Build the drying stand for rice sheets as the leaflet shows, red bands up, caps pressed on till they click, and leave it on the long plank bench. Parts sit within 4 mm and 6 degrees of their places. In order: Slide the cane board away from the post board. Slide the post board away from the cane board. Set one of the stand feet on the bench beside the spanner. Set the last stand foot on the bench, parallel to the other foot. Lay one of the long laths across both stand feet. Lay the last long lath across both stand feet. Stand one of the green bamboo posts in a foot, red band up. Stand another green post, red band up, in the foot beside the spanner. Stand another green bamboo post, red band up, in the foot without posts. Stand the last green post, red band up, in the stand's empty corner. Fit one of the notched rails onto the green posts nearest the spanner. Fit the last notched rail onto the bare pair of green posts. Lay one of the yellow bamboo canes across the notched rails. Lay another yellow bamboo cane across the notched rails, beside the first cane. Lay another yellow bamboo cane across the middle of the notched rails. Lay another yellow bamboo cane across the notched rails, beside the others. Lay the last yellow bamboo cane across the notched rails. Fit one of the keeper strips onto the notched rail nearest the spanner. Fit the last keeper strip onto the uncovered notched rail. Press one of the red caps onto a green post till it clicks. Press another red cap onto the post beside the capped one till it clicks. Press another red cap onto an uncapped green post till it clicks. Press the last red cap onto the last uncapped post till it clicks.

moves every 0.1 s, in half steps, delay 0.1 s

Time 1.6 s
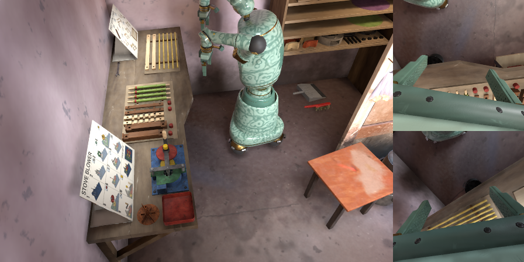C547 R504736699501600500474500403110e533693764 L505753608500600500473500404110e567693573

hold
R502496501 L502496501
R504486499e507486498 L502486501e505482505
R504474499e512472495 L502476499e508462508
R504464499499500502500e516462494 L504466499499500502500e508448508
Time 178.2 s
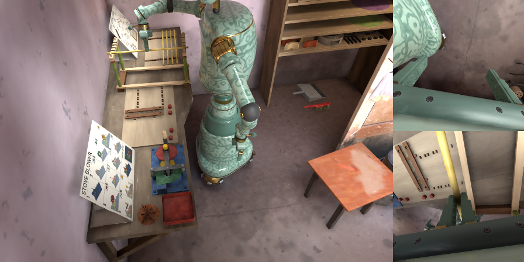C547 R412739643502597475494525597010e447700718 L544849527492600505506506400110e550729489

hold
R500502500
hold
hold
R500502500500500500511
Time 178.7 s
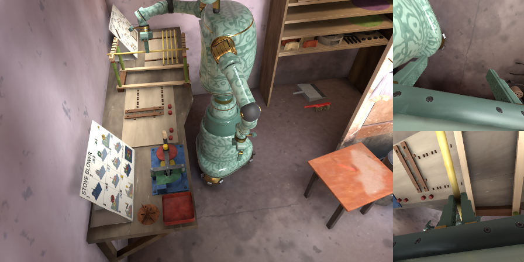C547 R412741643502597475494525597010e448701718 L544849527492600505506506400110e550729489

hold
hold
hold
hold
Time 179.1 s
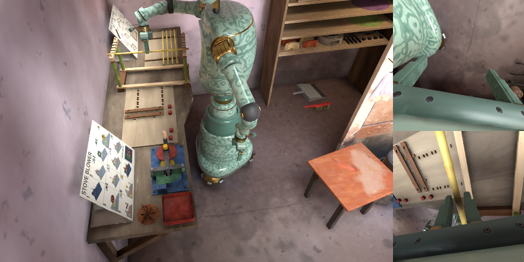C547 R412742643502597475494525597021e448702718 L544849527492600505506506400110e550729489

hold
R502478506
R500460514502504499500
R496468531502516496500
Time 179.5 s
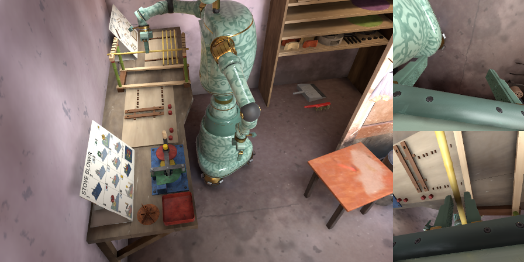C547 R412740643502597475494525597021e448701718 L544849527492600505506506400110e550729489

R492488550502526496500
R488510573502532496500
R486528588502534496500
R487540594502534496500
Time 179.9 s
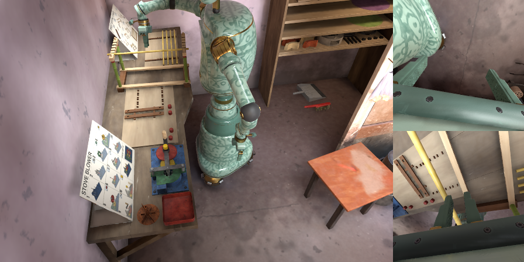C547 R411737654500597476512524596021e453697725 L544849527492600505506506400110e550729489

R486542593504534495500
R486546593504534495500
R486548593503534498500
R488550591503534498500
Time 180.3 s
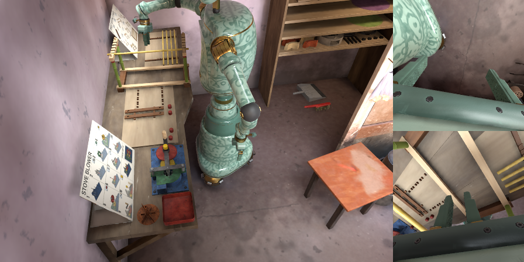C547 R407746675498598479538521590021e463699734 L544849527492600505506506400110e550729489

R490550590505534497500
R491550589505536497500
R493550588505536497500
R497552590505534497500
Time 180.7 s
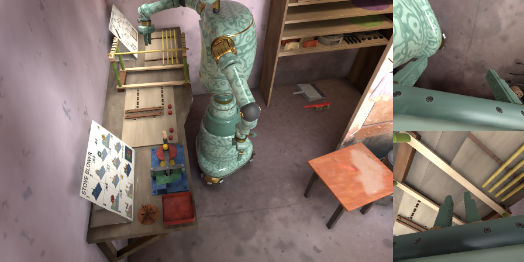C547 R405758695495598483561517577021e472701739 L544849527492600505506506400110e550729489

R501550590505534497500
R507548591507536496500
R512544592507536496500
R522540593508534497500
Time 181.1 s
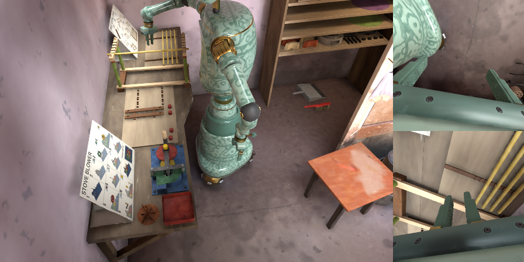C547 R405769715494599488580512558021e477702742 L544849527492600505506506400110e550729489

R532536594508534495500
R540530594508534495500
R541528592508534495500
R540528586506532494500
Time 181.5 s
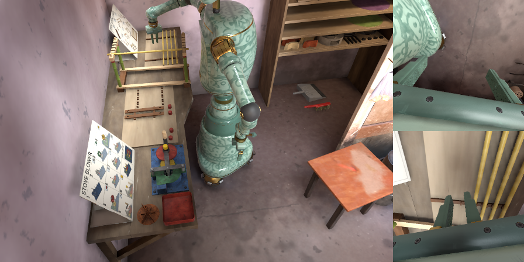C547 R412778736496600495593506535021e483700745 L544849527492600505506506400110e550729489

R538526580506530494500
R531522566505524497500
R518516546503518498500
R508508523
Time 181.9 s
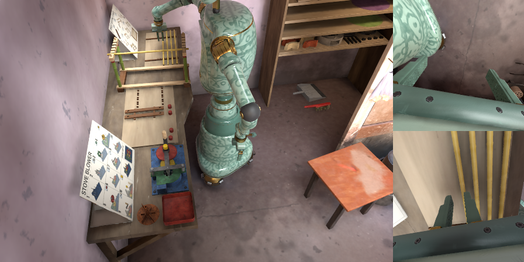C547 R420784754499600499599501514021e486700746 L544849527492600505506505400110e550729489

hold
hold
hold
R502522499501502502505
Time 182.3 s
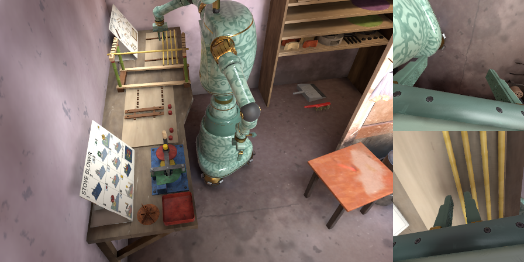C547 R421785757500600500600500510021e486700746 L544849527492600505506506400110e550729489

R501546497
R501552497500500500500
R500548500e477518491
R500542500
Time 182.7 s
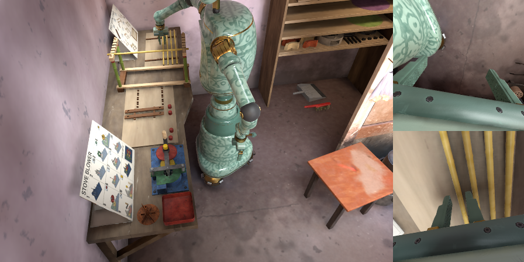C547 R421794757500600500600500509026e484704744 L544849527492600505506506400110e550729489

R499534498
R503520501
hold
R500500500
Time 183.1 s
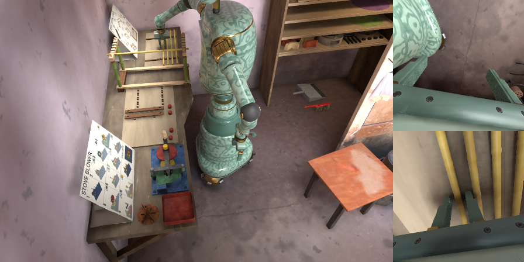C547 R421800757500600500600500509026e481707743 L544849527492600505506505400110e550729489

hold
R500500500500500500474
hold
hold
hold
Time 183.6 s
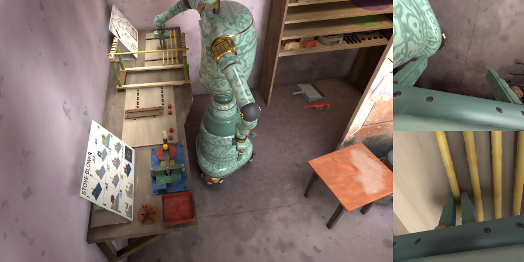C547 R421800757500600500600500509010e481707743 L544849527492600505506505400110e550729489

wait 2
R502476499
R498456497500496500500
R483450478498486501500
R468454454498474504500
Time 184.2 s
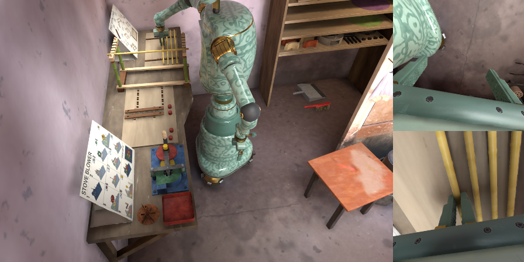C547 R420794756499600500599501512010e483704744 L544849527492600505506505400110e550729489

R457452437498470504500
R453448428498470504500
R455444424496470505500
R460440424496468505500
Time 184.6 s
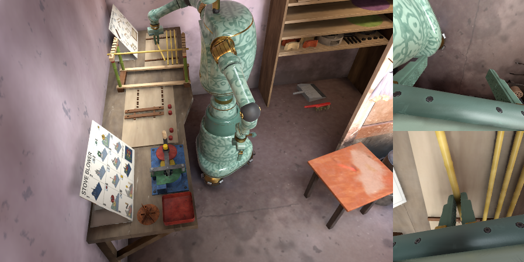C547 R411783741496600498594504534010e481702744 L544849527492600505506505400110e550729489

R464436423496468505500
R470434421496468505500
R479432423496468505500
R484428427496468505500
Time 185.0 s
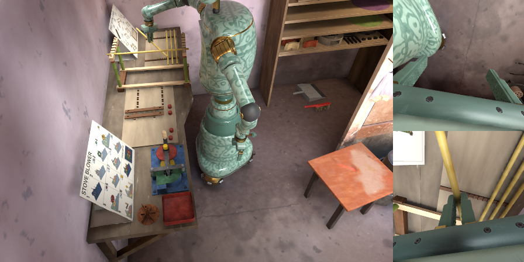C547 R403769724493600494582509556010e478701742 L544849527492600505506505400110e550729489

R489424428495468503500
R496422428495468503500
R503424428495468503500
R510426427494466502500
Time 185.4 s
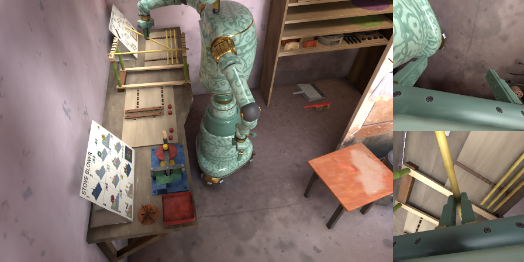C547 R401752708491599489565514575010e474699741 L544849527492600505506505400110e550729489

R514434422494466502500
R515440414494466502500e475482488
R518450407494466502500e465486480
R519458404494466502500e463494476
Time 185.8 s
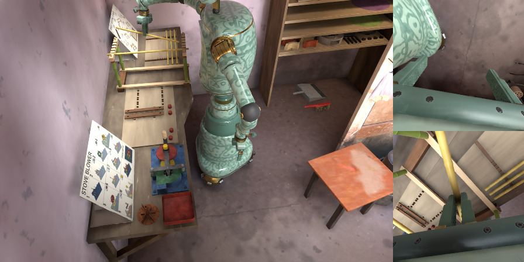C547 R404738690493598483543518588010e469695739 L544849527492600505506505400110e550730489

R521468400496466501500
R521478400494468499500
R522488398494468499500
R523498399496468501500
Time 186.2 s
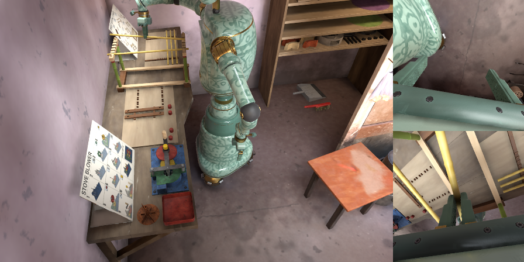C547 R409731668497598478519522596010e460694732 L544849527492600505506505400110e550730489

R519510416496470501500
R514520438496472501500
R509526466497480502500
R504524488497490502500
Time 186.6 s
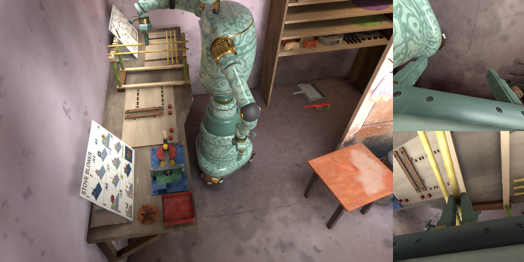C547 R413734651502597476497524597010e451697724 L544849527492600505506506400110e550730489

R502514499
R501504502
hold
hold
E508500
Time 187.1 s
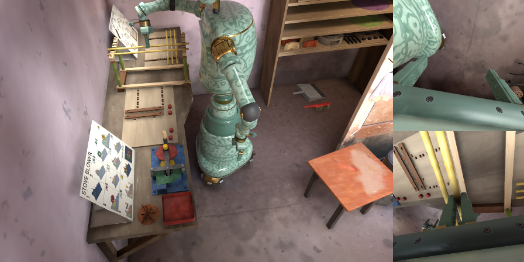C547 R413737651502597475494525597010e451700723 L544849527492600505506506400110e550729489

E529500
E552500
E562500
E551500
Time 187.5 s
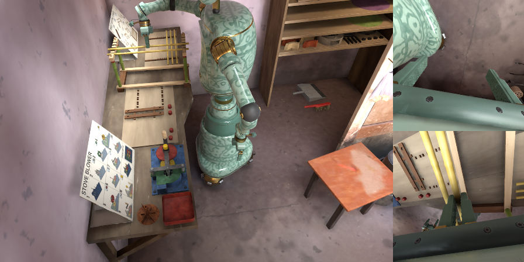C547 R413737651502597475495525597010e451700723 L544849527492600505506505400110e550730489

hold
hold
hold
hold
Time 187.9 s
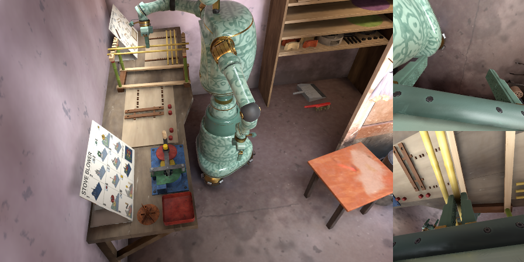C547 R413737651502597475495525597010e451700723 L544849527492600505506506400110e550730489

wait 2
R500500500
R498508501
R495516504501498502500
R497518503
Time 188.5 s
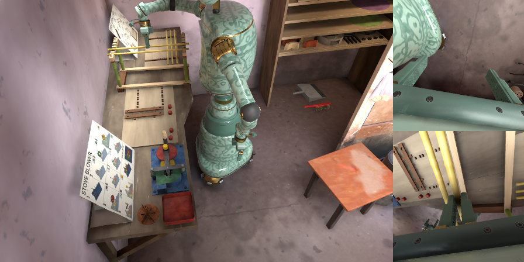C547 R413738651502597475495525597010e451700723 L544849527492600505506506400110e550730489

R498518501
R500512500
hold
hold
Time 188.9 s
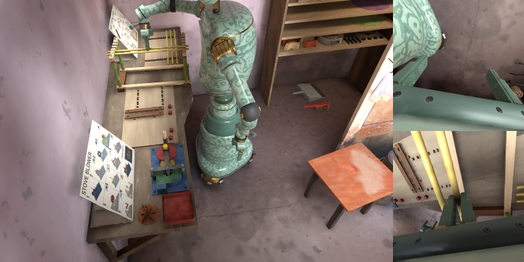C547 R412742651502597475494525597010e452702723 L544849527492600505506506400110e550730489

R500502500500500500511
hold
hold
hold
